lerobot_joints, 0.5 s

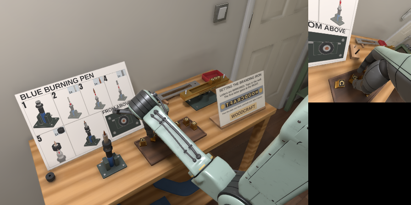R joints -30 4 108 -33 -93 56, 538 147 889, 0 -1 -100, 83 -55 1, 13, tips 20 34 148, 20 79 150, 8 53 89, -14 48 80. Torso joints 716. Base. Camera -63 294 1532, 75 -19 -63, -26 -96 -2
{"j1.pos": -30.1, "j2.pos": 4.1, "j3.pos": 107.5, "j4.pos": -33.1, "j5.pos": -92.5, "j6.pos": 56.4, "grip.pos": 11, "thumb_x.pos": 19.7, "thumb_y.pos": 33.6, "thumb_z.pos": 148.2, "index_x.pos": 20.3, "index_y.pos": 79.2, "index_z.pos": 150.3, "middle_x.pos": 7.9, "middle_y.pos": 52.6, "middle_z.pos": 89.4, "ring_x.pos": -13.7, "ring_y.pos": 48.4, "ring_z.pos": 79.8, "t1.pos": 715.9, "forward.pos": 0.0, "left.pos": 0.0, "turn_left.pos": 0.0}

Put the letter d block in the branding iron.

{"j1.pos": -30.3, "j2.pos": 4.1, "j3.pos": 106.6, "j4.pos": -33.1, "j5.pos": -92.3, "j6.pos": 57.7, "grip.pos": 11, "thumb_x.pos": 19.8, "thumb_y.pos": 33.5, "thumb_z.pos": 148.3, "index_x.pos": 20.5, "index_y.pos": 78.4, "index_z.pos": 149.9, "middle_x.pos": 7.0, "middle_y.pos": 52.6, "middle_z.pos": 89.3, "ring_x.pos": -13.8, "ring_y.pos": 48.5, "ring_z.pos": 79.4, "t1.pos": 715.9, "forward.pos": 0.0, "left.pos": 0.0, "turn_left.pos": 0.0}
